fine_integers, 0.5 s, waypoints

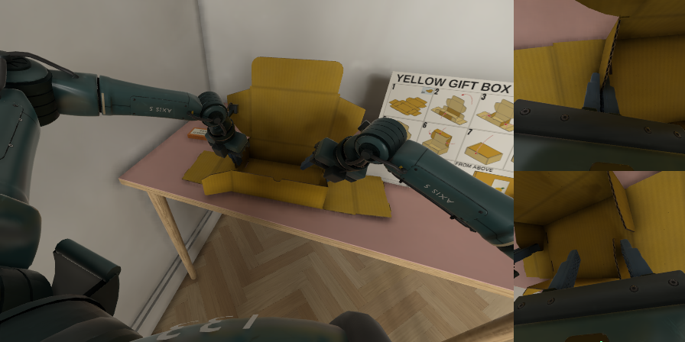R 547 55 76, 41 44 -80, 18 -90 -40, 62. L 553 295 35, 36 -6 -93, -16 -99 1, 2. Base. Head 24 41. Camera 105 33 434, 69 30 -65, 40 -92 0
54717,5548,7552,-26171,-1139,-6232,6211,55295,29490,3460,30440,-2371,5697,205,0,0,0,4107,7142

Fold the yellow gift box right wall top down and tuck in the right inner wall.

55188,5971,4352,-29552,-27,-6382,5156,55295,29490,2660,30507,-2348,5328,0,-63,-42,5,4105,7142
